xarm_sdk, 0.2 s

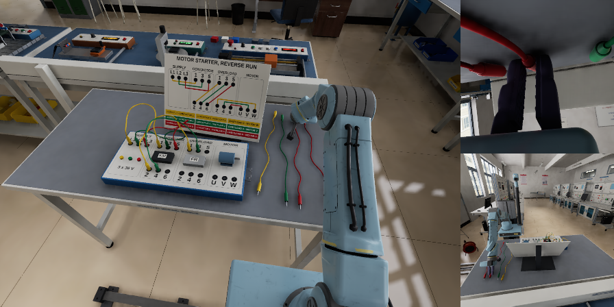R 809 12 817, 63 -2 -78, 4 100 0, 11. Base. Head 8 50. Camera 16 195 1479, 64 9 -77, 14 -99 0
arm.set_servo_cartesian([808.7, 11.9, 816.5, 179.7, 38.8, 177.8])
arm.set_gripper_position(124)
base.move(0.0, 0.0, 0.0)
head.move(8.0, 49.9)

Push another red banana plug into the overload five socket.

arm.set_servo_cartesian([793.3, 13.8, 844.6, 179.8, 38.3, 177.3])
arm.set_gripper_position(0)
base.move(0.0, 0.2, 0.0)
